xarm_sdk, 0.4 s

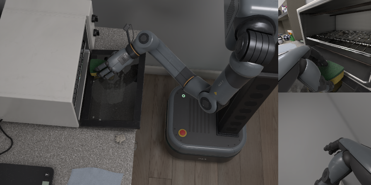R 533 -111 1385, 58 80 -14, 77 -48 43, 96, tips 17 -13 122, 29 106 124, 6 107 125, -18 107 121. L 574 109 934, 60 -10 -80, -44 -87 -22, 44, tips 17 -15 124, 26 -74 125, 6 -78 125, -15 -71 121. Camera 419 884 2312, 0 -44 -90, -100 -8 4
right.set_servo_cartesian([532.7, -111.4, 1385.5, 108.1, -63.3, 127.9])
right.set_gripper_position(850)
right.move_thumb(16.8, -12.7, 121.9)
right.move_index(29.1, 105.9, 123.5)
right.move_middle(5.6, 107.0, 124.6)
right.move_ring(-18.0, 106.8, 121.1)
left.set_servo_cartesian([574.0, 109.4, 933.8, -164.7, -34.3, -35.8])
left.set_gripper_position(393)
left.move_thumb(17.1, -15.3, 124.0)
left.move_index(26.0, -74.2, 124.6)
left.move_middle(5.6, -78.1, 125.0)
left.move_ring(-14.8, -71.4, 121.3)

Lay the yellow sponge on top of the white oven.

right.set_servo_cartesian([533.4, -111.3, 1385.2, 108.2, -63.3, 127.8])
left.set_servo_cartesian([574.3, 141.4, 932.3, -164.7, -34.3, -35.3])
left.set_gripper_position(259)
left.move_thumb(17.0, -22.4, 123.1)
left.move_index(26.1, -73.0, 124.4)
left.move_middle(5.6, -73.4, 124.1)
left.move_ring(-15.0, -70.1, 120.8)
